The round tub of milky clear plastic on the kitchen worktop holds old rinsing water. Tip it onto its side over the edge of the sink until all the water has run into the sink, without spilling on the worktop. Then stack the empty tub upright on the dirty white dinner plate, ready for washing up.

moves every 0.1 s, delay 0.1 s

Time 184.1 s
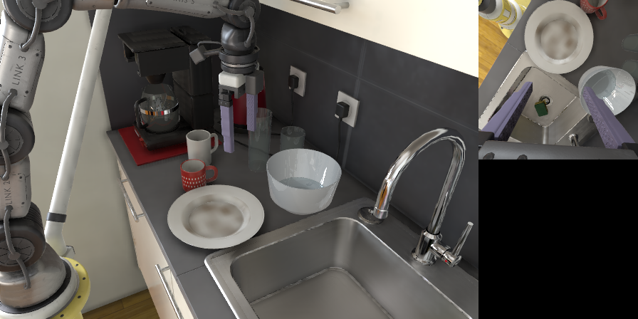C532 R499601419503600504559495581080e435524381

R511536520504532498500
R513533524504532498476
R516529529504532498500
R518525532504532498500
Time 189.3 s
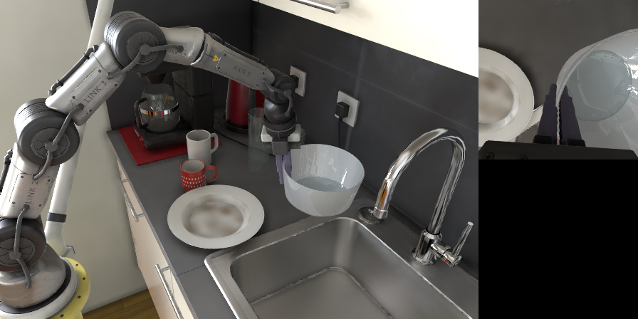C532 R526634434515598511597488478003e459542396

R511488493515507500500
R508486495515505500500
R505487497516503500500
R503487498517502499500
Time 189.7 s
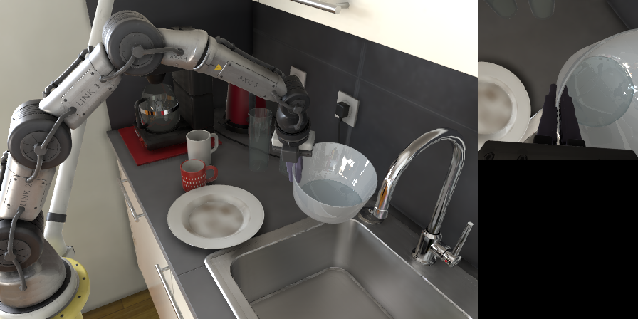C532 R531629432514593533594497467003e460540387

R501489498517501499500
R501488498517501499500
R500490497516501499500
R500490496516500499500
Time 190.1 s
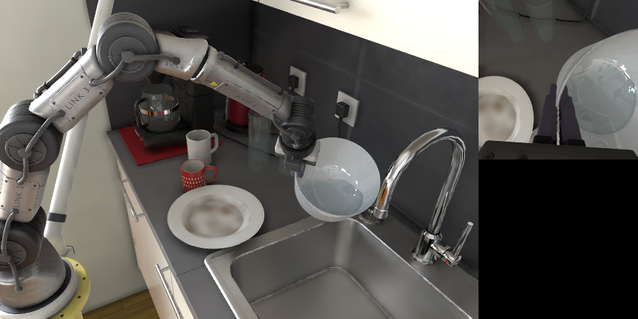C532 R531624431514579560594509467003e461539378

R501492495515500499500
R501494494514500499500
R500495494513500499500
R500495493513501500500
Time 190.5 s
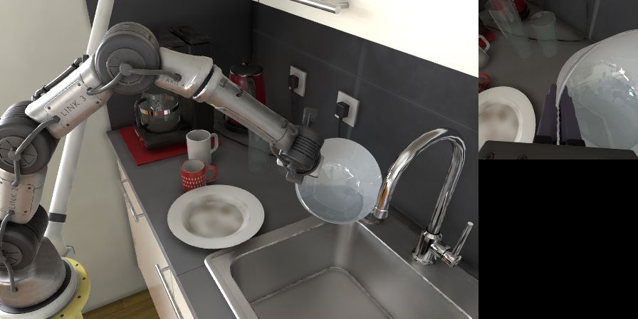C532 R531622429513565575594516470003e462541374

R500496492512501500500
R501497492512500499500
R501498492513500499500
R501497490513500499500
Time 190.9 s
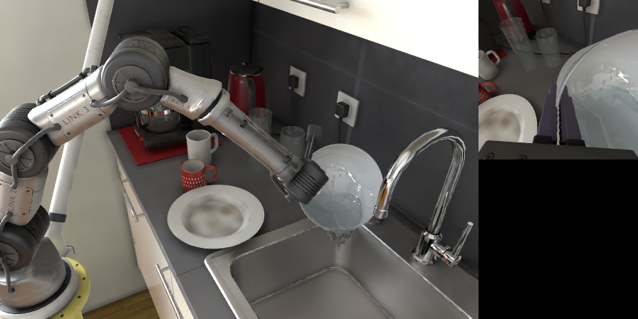C532 R531621425512549586593523473003e466544369

R500497490512500499500
R500498490512500499500
R500499489513500500500
R501499488513500500500
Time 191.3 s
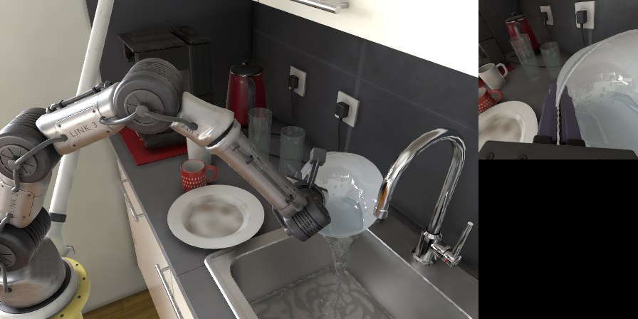C532 R532620421512531594593529478003e470550364

R501499488513500500500
R500499488513500500500
R500497488513500500500
R501496487512500500500
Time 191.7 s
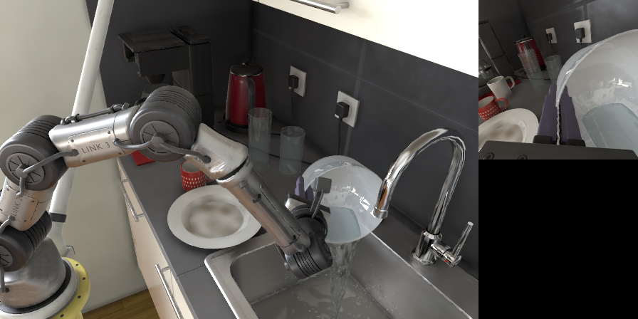C532 R532620416512512599593533485003e475557359

R500497487512500500500
R500496486513500500500
R500496487513500500500
R500497489511500500500
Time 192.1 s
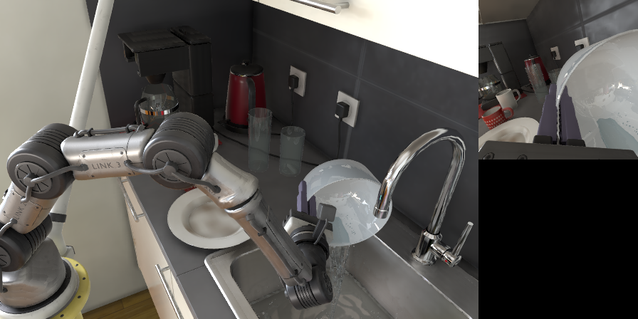C532 R532618410512493599593536492002e480564355

R500498491508500500500
R500498494506500500500
hold
hold
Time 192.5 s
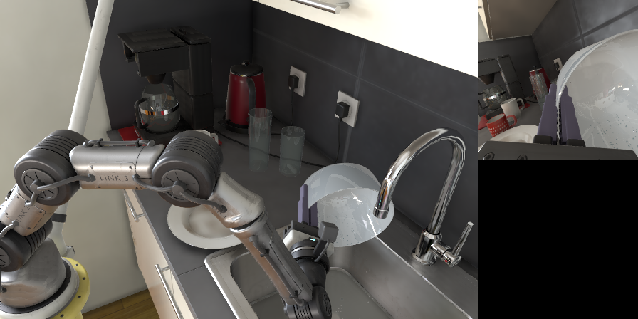C532 R532617406512482598593538496002e482570352

R500499500
hold
hold
hold
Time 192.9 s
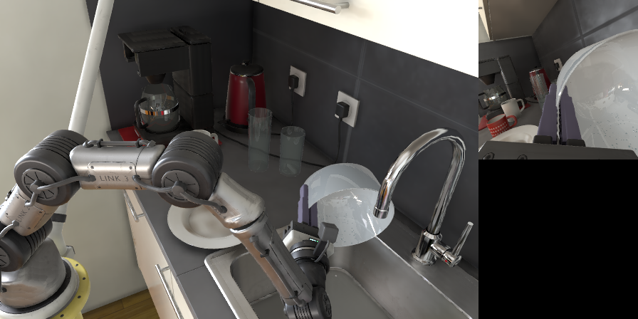C532 R532617406512482598592538496002e482570352

R500501500498499499500
R500502501496498497500
R499503501491497495500
R498505501486496494500
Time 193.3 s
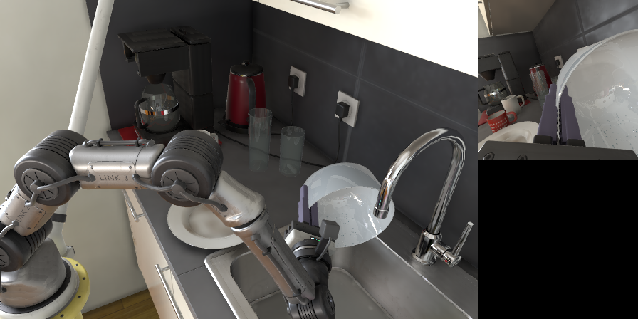C532 R532618407508489599594534496002e482568352

R495505501481495492500
R490506503478493490500
R481504506477492490500
R472503508477493490500
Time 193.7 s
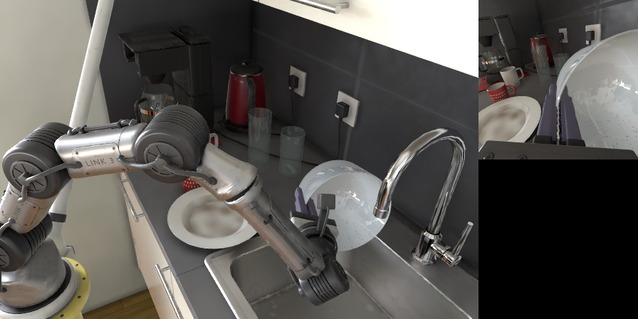C532 R527621408499520598598520497002e476557355

R463502510477493490500
R458502511478493491500
R456502511479493491500
R454504512480493491500
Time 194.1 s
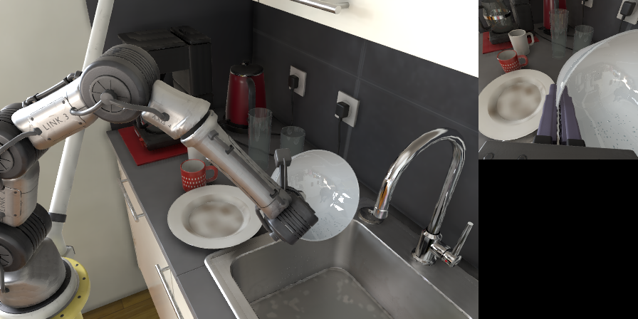C532 R510622412495552585600505502002e458540362

R453505512480493492500
R454506511481493492500
R455508511481493492500
R455510510480493492500
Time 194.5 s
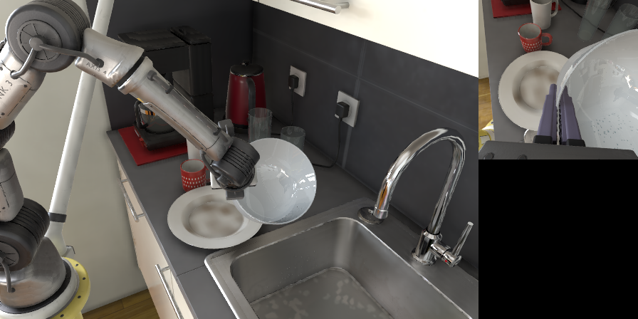C532 R491625417496574568599496511002e442531368

R457511509479493491500
R460513508479493491500
R466514507479493491500
R472514505479493492500
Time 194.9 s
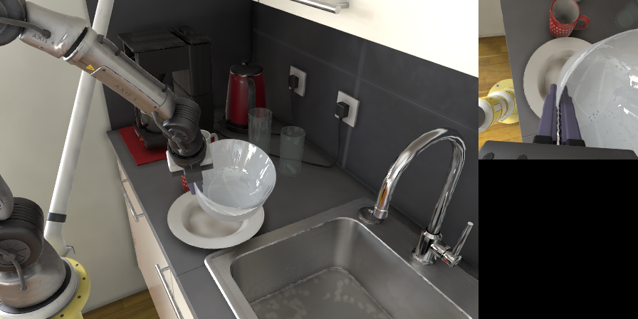C532 R473630420501592540596488524002e423525372

R482511502482494493500
R491508500486495494500
R496505499490497496500
R499502499494498497500
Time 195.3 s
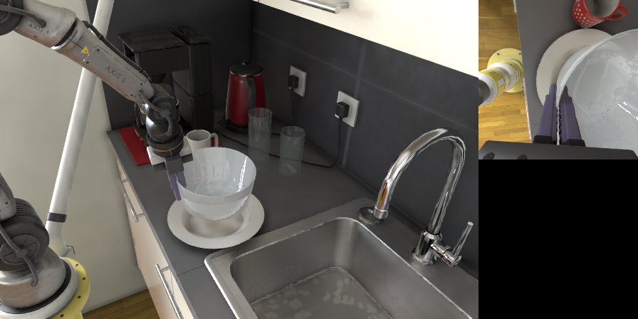C532 R466635421509599514592486536002e420524377

hold
hold
R500500500
hold
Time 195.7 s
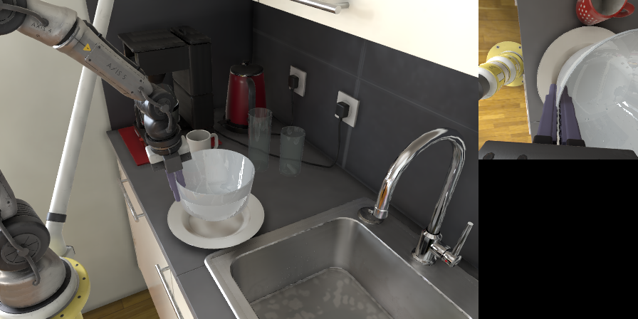C532 R466635421510599513592486537002e420524377

hold
R500500500500500499500
R500503499
R500507499
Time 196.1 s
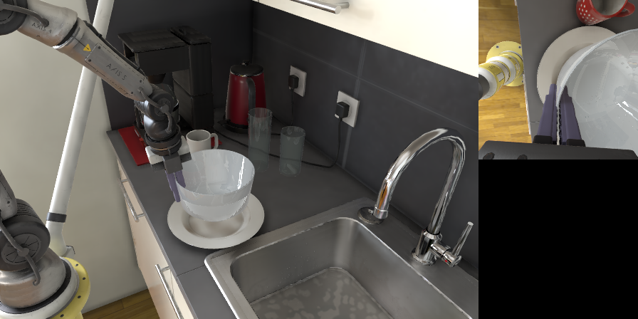C532 R466636421511599512592485537002e420524377

R501512500
R501515500
R500514500
R500511500
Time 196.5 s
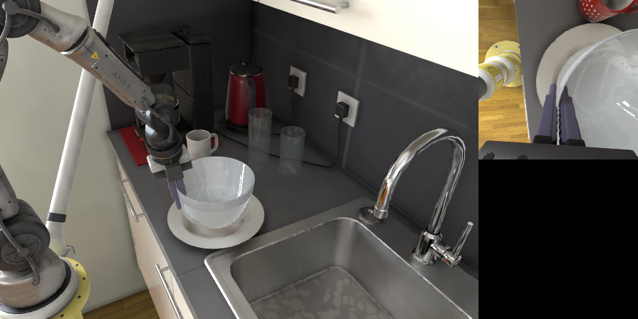C532 R466641421511599512592485537002e423525379

R500507500
R500503500
R500501500
hold
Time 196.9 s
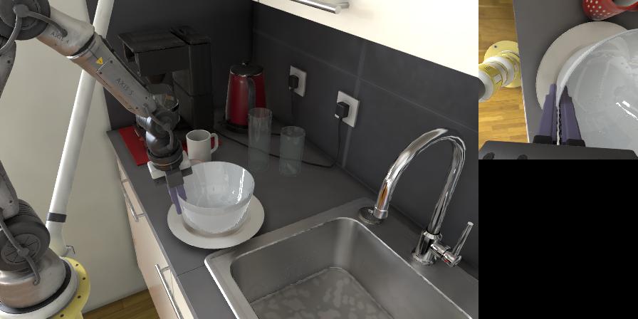C532 R466644421511599512592485537002e425526381

hold
R500500500500500500524
hold
hold
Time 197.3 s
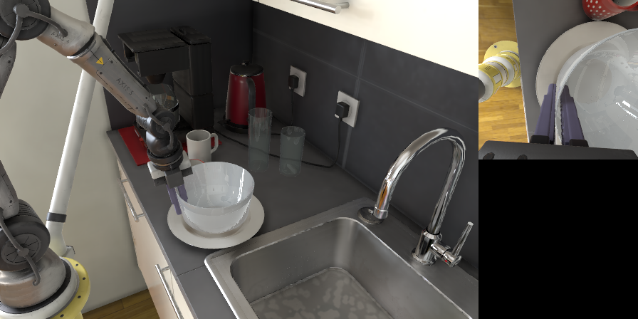C532 R466644421511599512592485537014e425526381

hold
hold
R500497499
R499491498
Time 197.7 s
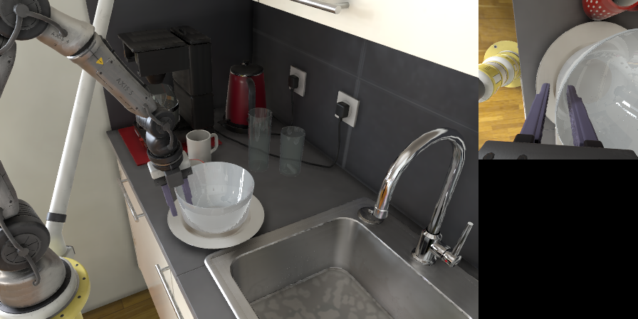C532 R466644421511599512592485537026e424526381

R498480497
R496469496500500500521
R494461495
R493457493499500501540
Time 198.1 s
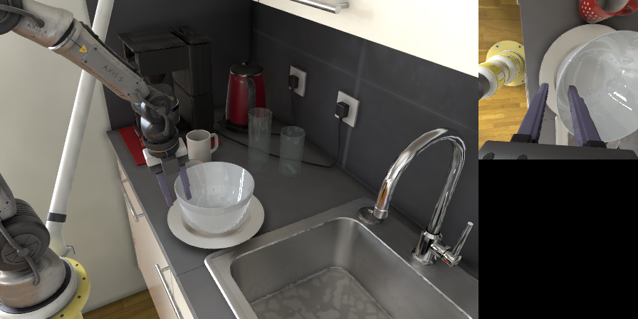C532 R464631419511599513592485537045e416522373

R492459491499500501532
R490464490500500500521
R491474491
R493485493
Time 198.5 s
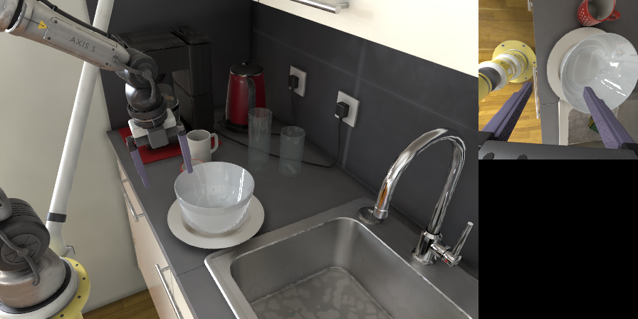C532 R461616415511599513592485537080e407520365

R496492496
hold
R500500500
hold
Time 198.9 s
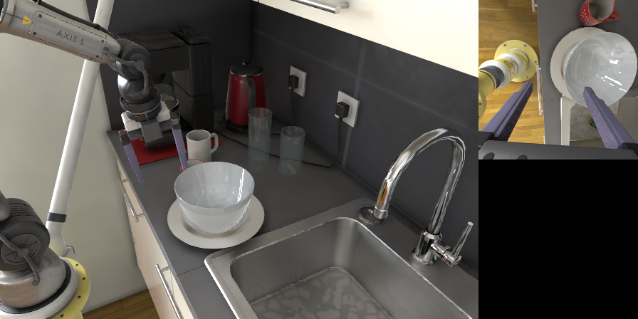C532 R459613414511599512592485537080e404520362

hold
hold
hold
hold
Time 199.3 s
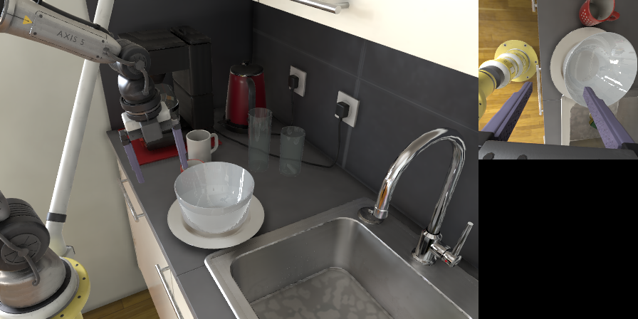C532 R459614414511599512592485537080e404520362

hold
hold
hold
hold
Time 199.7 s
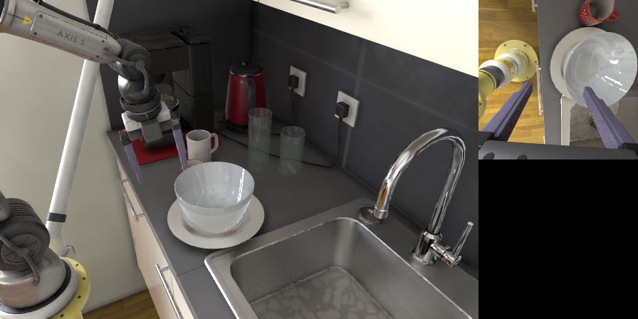C532 R459614414511599512592485537080e404520362

hold
hold
hold
hold
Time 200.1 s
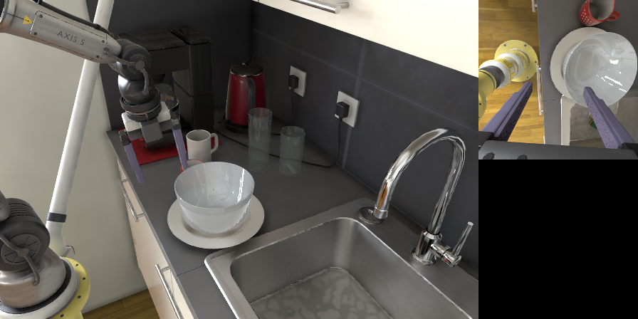C532 R459614414511599512592485537080e404520362

hold
hold
hold
hold
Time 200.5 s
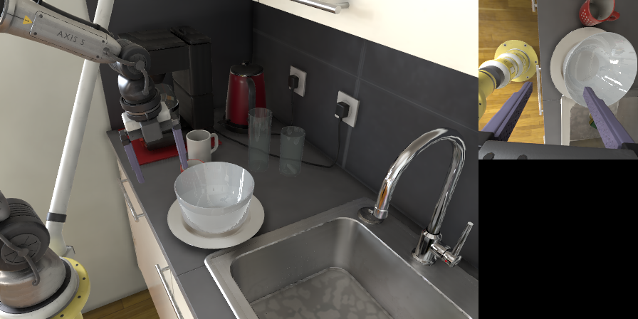C532 R459614414511599512592485537080e404520362

done
